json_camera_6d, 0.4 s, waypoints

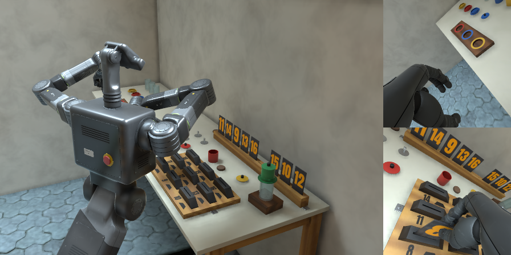R -142 68 1611, 0 91 42, 98 -9 19, 0, tips 15 38 125, 24 50 126, 6 54 124, -10 43 56, -22 42 51. L -468 -195 1871, 1 92 40, 36 37 -86, 49, tips 15 -15 125, 24 -79 126, 6 -78 125, -10 -40 66, -21 -39 60. Base. Camera 850, -1 -92 -40
{"right": {"position": [-0.142, 0.068, 1.611], "rotation": [-0.215, -0.414, 0.885, 0.977, -0.094, 0.193], "gripper": 0.000, "thumb": [0.015, 0.038, 0.125], "index": [0.024, 0.050, 0.126], "middle": [0.006, 0.054, 0.124], "ring": [-0.010, 0.043, 0.056], "little": [-0.022, 0.042, 0.051]}, "left": {"position": [-0.468, -0.195, 1.871], "rotation": [0.932, -0.151, 0.330, 0.363, 0.367, -0.857], "gripper": 0.049, "thumb": [0.015, -0.015, 0.125], "index": [0.024, -0.079, 0.126], "middle": [0.006, -0.078, 0.125], "ring": [-0.010, -0.040, 0.066], "little": [-0.021, -0.039, 0.060]}, "base": [0.000, 0.000, 0.000]}

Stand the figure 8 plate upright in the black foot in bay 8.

{"right": {"position": [-0.141, 0.085, 1.619], "rotation": [-0.215, -0.414, 0.884, 0.977, -0.094, 0.193], "gripper": 0.000, "thumb": [0.018, 0.050, 0.121], "index": [0.024, 0.049, 0.124], "middle": [0.006, 0.050, 0.122], "ring": [-0.011, 0.043, 0.056], "little": [-0.021, 0.041, 0.051]}, "left": {"position": [-0.468, -0.195, 1.871], "rotation": [0.932, -0.151, 0.330, 0.363, 0.367, -0.857], "gripper": 0.048, "thumb": [0.015, -0.015, 0.125], "index": [0.024, -0.078, 0.126], "middle": [0.006, -0.078, 0.125], "ring": [-0.010, -0.040, 0.066], "little": [-0.021, -0.039, 0.060]}, "base": [0.000, 0.000, 0.000]}
